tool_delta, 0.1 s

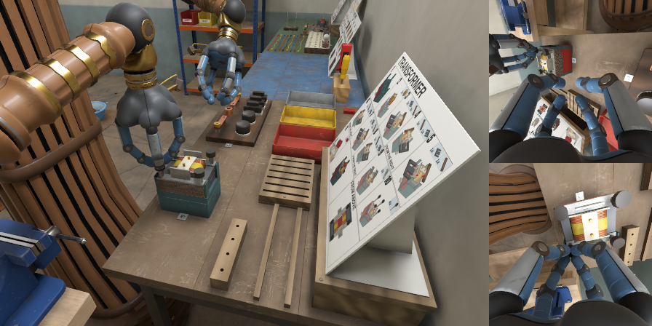R -203 383 558, 0 100 0, 32 0 -95, 9, tips 0 -14 177, 14 -1 177, 0 15 176, -15 0 177. L -86 337 818, -17 71 -68, -56 50 66, 35, tips 0 28 179, 27 0 179, 0 -28 179, -28 0 178. Base. Camera 542, 0 58 82, 100 0 0

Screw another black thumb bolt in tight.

R500499503499500538491t500503498i494501497m500495498r506500497 L500500500500500500501t500500500i501500500m500500500r500500500 B500500500
